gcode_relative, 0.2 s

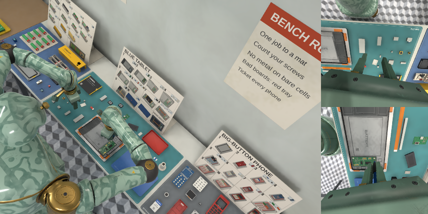R 431 -62 72, 0 0 -100, 97 23 0, 11. L 406 210 85, 0 0 -100, 18 98 0, 43. Base. Camera 57 -499 1282, 48 27 -84, 68 -72 15

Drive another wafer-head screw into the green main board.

T1 G91 G1 X0.3 Y0.3 Z-1.2 A0.0 B0.0 C0.0 S0.0
